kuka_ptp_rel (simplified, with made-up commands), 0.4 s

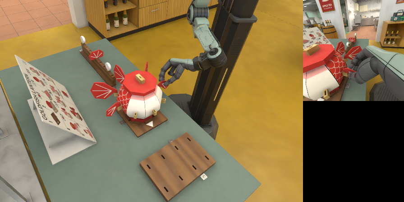R joints -89 -7 98 -53 -108 155, 290 295 907, 59 28 -76, 47 -88 4, 12, tips 19 41 148, 31 71 150, 8 72 150, -14 49 74. Torso joints 787. Base. Camera 488 1043 1584, -13 -67 -73, -99 12 6

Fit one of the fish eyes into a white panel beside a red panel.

PTP_REL {A1 -0.06, A2 -0.03, A3 2.82, A4 -0.76, A5 -1.72, A6 -2.33}
SET_ring({ring_x 0.0, ring_y 0.1, ring_z 2.5})
